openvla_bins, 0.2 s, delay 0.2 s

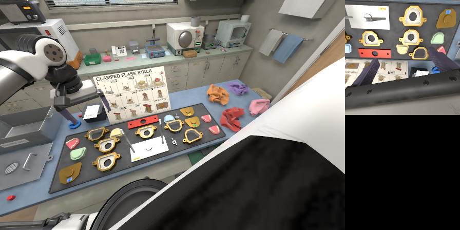R -309 -4 443, 0 66 75, -83 42 -37, 110. Base. Camera 613, 0 -66 -75

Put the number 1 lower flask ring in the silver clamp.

123 144 148 128 116 115 255 128 128 128
